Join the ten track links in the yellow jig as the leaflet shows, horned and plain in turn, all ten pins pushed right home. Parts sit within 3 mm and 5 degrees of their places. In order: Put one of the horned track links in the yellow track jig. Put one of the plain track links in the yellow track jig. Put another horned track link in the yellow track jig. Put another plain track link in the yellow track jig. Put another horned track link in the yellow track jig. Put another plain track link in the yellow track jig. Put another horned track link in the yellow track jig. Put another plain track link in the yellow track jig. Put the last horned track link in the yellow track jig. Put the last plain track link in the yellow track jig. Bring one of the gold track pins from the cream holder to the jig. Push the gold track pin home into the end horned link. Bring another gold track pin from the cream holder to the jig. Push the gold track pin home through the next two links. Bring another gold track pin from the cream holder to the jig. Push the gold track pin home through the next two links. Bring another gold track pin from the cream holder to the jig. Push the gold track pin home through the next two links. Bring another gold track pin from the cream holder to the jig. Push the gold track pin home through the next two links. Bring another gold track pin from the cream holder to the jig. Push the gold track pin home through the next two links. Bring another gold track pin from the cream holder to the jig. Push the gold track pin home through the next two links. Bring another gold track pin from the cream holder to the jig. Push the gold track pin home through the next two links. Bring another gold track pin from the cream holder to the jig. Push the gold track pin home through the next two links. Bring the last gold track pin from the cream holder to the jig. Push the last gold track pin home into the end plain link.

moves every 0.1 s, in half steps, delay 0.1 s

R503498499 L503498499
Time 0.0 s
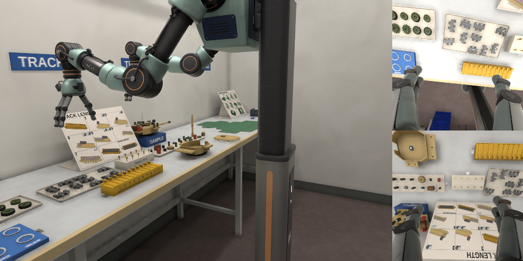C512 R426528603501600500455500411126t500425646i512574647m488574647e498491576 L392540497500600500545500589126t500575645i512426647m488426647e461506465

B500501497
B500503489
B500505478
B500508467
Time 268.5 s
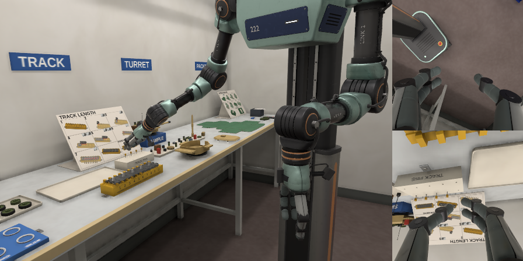C512 R421581567440565547428482433014t500484646i512514647m488515647e518504573 L556587395504600502495502400062t500540646i512461647m488461647e616519442

R477498549461564535500
R476502551462564538500
R474520550468556535500
R473538547474544529500
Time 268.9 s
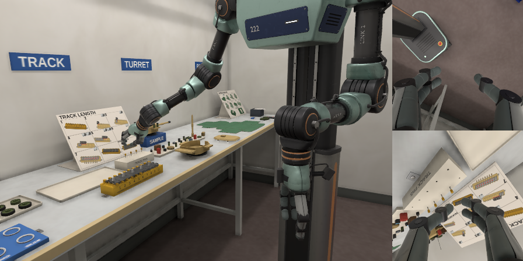C512 R416583578446564555417450477014t500484646i512514647m488515647e511504569 L556587395504600502495502400062t500540646i512461647m488461647e616519442

R477552535486526517500
R483556525
R491548511
R498532503
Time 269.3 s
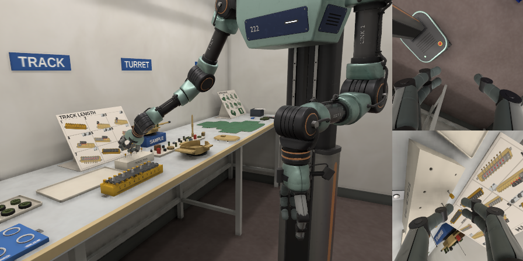C512 R411594584448563557419442490014t500484646i512514647m488515646e504507558 L555587395504600502495502400062t500540646i512461647m488461647e616519442

R502516501
hold
hold
R503498499
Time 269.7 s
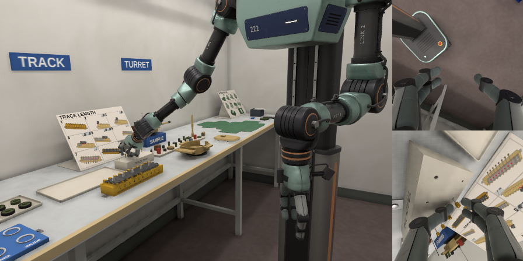C512 R411596584448564557419442490014t500484646i512514647m488515646e502507556 L556587395504600502495502400062t500540646i512461647m488461647e616519442

hold
hold
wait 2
R504496498
hold
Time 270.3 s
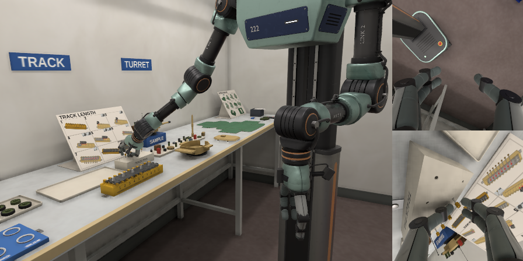C512 R411596583448564557419443490014t500484646i512514647m488515646e502507556 L556587395504600502495502400062t500540646i512461647m488461647e616519442

hold
hold
R503498502t500506500i500494500m500495500
R502498504
Ri500494499m500495500
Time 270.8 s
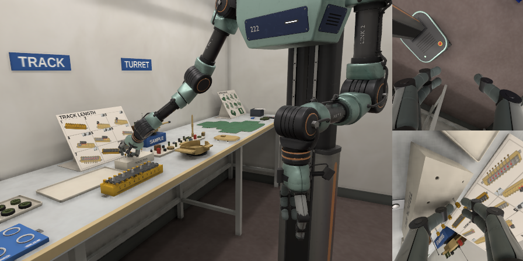C512 R411596583448564557419443490010t500486646i512512647m488513647e502507556 L556587395504600502495502400062t500540646i512461647m488461647e616519442

Rt500506500m500495500
Rt500506500i500499499m500495500
R503492499t500503500m500495500
R502472501t500502498i500497499m500499499
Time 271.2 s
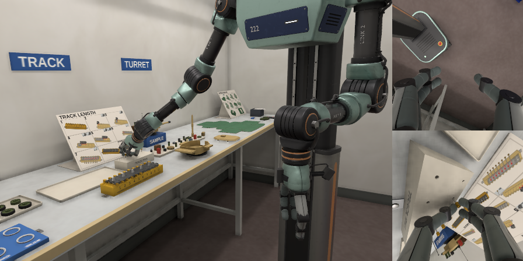C512 R411596584448564557419443490000t500492646i512511647m488507647e503507556 L556587395504600502495502400062t500540646i512461647m488461647e616519442

R502448501t500504497i500493497m500498498
R502420501t500508496i500491497m500497498
R506406497501496498500i500491497m500496498
R518414480510480487500
